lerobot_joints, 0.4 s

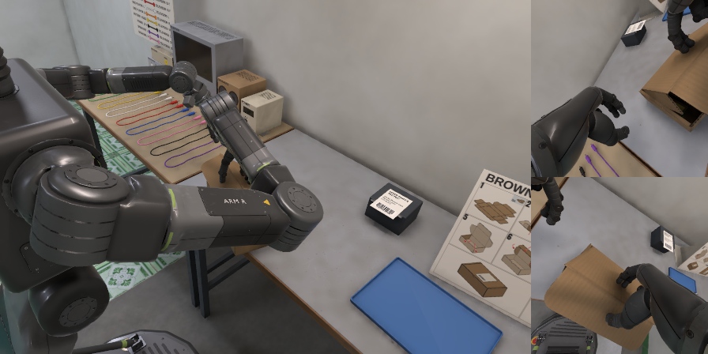R joints 66 17 -73 103 46 -105 92, 431 -4 968, -26 8 -96, 92 -28 -27, 62, tips 15 8 124, 24 86 125, 6 85 125, -10 40 66, -22 39 59. L joints 59 47 -62 98 64 -60 10, 529 182 961, 1 -1 -100, -81 59 -1, 24, tips 15 -27 124, 24 -66 125, 6 -66 125, -10 -41 67, -21 -39 60. Torso joints 365. Base. Camera -44 -578 1555, 56 55 -61, 73 -68 6
{"right_j1.pos": 65.6, "right_j2.pos": 16.8, "right_j3.pos": -72.6, "right_j4.pos": 103.3, "right_j5.pos": 46.3, "right_j6.pos": -105.0, "right_j7.pos": 91.5, "right_grip.pos": 64, "right_thumb_x.pos": 14.9, "right_thumb_y.pos": 8.5, "right_thumb_z.pos": 124.3, "right_index_x.pos": 23.5, "right_index_y.pos": 85.5, "right_index_z.pos": 125.3, "right_middle_x.pos": 6.3, "right_middle_y.pos": 84.8, "right_middle_z.pos": 125.1, "right_ring_x.pos": -9.8, "right_ring_y.pos": 39.8, "right_ring_z.pos": 65.7, "right_little_x.pos": -21.6, "right_little_y.pos": 39.0, "right_little_z.pos": 59.3, "left_j1.pos": 58.7, "left_j2.pos": 46.8, "left_j3.pos": -61.6, "left_j4.pos": 98.0, "left_j5.pos": 63.6, "left_j6.pos": -59.5, "left_j7.pos": 9.6, "left_grip.pos": 25, "left_thumb_x.pos": 14.8, "left_thumb_y.pos": -27.4, "left_thumb_z.pos": 124.4, "left_index_x.pos": 24.0, "left_index_y.pos": -65.7, "left_index_z.pos": 125.4, "left_middle_x.pos": 5.9, "left_middle_y.pos": -66.5, "left_middle_z.pos": 124.9, "left_ring_x.pos": -9.6, "left_ring_y.pos": -40.6, "left_ring_z.pos": 66.8, "left_little_x.pos": -21.4, "left_little_y.pos": -39.2, "left_little_z.pos": 59.6, "t1.pos": 365.1, "forward.pos": 0.0, "left.pos": 0.0, "turn_left.pos": 0.0}

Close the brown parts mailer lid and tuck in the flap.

{"right_j1.pos": 65.6, "right_j2.pos": 16.8, "right_j3.pos": -72.7, "right_j4.pos": 103.3, "right_j5.pos": 46.4, "right_j6.pos": -104.9, "right_j7.pos": 91.5, "right_grip.pos": 63, "right_thumb_x.pos": 14.9, "right_thumb_y.pos": 9.7, "right_thumb_z.pos": 124.4, "right_index_x.pos": 23.5, "right_index_y.pos": 85.8, "right_index_z.pos": 125.3, "right_middle_x.pos": 6.3, "right_middle_y.pos": 84.4, "right_middle_z.pos": 124.9, "right_ring_x.pos": -9.8, "right_ring_y.pos": 39.9, "right_ring_z.pos": 65.6, "right_little_x.pos": -21.4, "right_little_y.pos": 39.0, "right_little_z.pos": 59.1, "left_j1.pos": 62.4, "left_j2.pos": 35.0, "left_j3.pos": -62.1, "left_j4.pos": 76.5, "left_j5.pos": 79.4, "left_j6.pos": -58.7, "left_j7.pos": -23.3, "left_grip.pos": 25, "left_thumb_x.pos": 14.8, "left_thumb_y.pos": -27.1, "left_thumb_z.pos": 123.8, "left_index_x.pos": 24.0, "left_index_y.pos": -65.8, "left_index_z.pos": 125.4, "left_middle_x.pos": 5.8, "left_middle_y.pos": -67.0, "left_middle_z.pos": 125.6, "left_ring_x.pos": -9.6, "left_ring_y.pos": -40.4, "left_ring_z.pos": 66.7, "left_little_x.pos": -21.0, "left_little_y.pos": -39.1, "left_little_z.pos": 59.6, "t1.pos": 365.1, "forward.pos": 0.1, "left.pos": 0.0, "turn_left.pos": 0.0}
